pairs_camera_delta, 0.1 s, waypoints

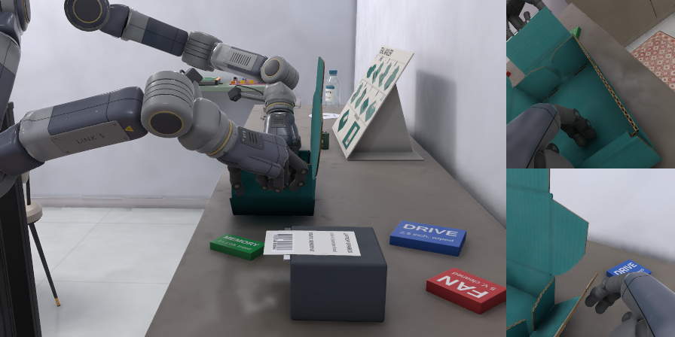R 21 26 878, 11 67 73, 99 -16 0, 70, tips 15 4 124, 24 89 125, 6 89 125, -10 40 66, -22 39 60. L 43 19 1174, 2 96 27, 7 -27 96, 66, tips 15 -6 125, 24 -87 125, 7 -87 125, -10 -40 66, -21 -39 59. Base. Camera 342, -1 -97 -26

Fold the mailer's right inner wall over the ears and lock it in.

R: position x=+4 y=-27 z=+37 rotation rx=-4.9 ry=-0.9 rz=-1.6 grip=-1 thumb thumb_x=+0 thumb_y=+0 thumb_z=+0 index index_x=+1 index_y=+0 index_z=+1 middle middle_x=+0 middle_y=+0 middle_z=+0 ring ring_x=+0 ring_y=+0 ring_z=+0 little little_x=+0 little_y=+0 little_z=+0 | L: position x=+0 y=+7 z=+3 rotation rx=+1.3 ry=-0.3 rz=+0.4 grip=+3 thumb thumb_x=+0 thumb_y=+0 thumb_z=+0 index index_x=+1 index_y=+0 index_z=+0 middle middle_x=-1 middle_y=-6 middle_z=+2 ring ring_x=+0 ring_y=+0 ring_z=-1 little little_x=-1 little_y=+0 little_z=+0 | base forward=+0 left=-1 turn_left=+0.0
